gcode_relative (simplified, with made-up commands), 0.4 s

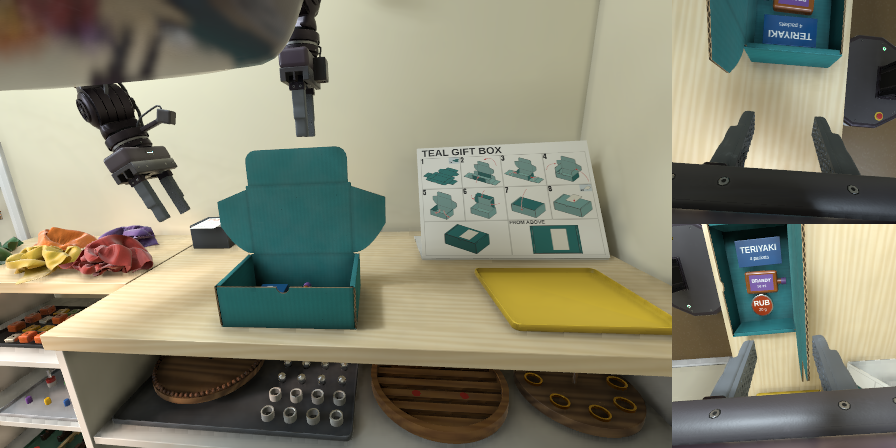R 520 -25 322, 0 0 -100, 100 1 0, 52. L 473 231 191, 0 -42 -91, -100 -1 0, 53. Base. Camera -59 -157 304, 95 14 -26, 13 -99 -5

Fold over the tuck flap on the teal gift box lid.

T1 G91 G1 X16.7 Y0.3 Z-10.3 A-0.3 B-0.2 C0.0 S0.0
T2 G91 G1 X0.3 Y0.3 Z-0.2
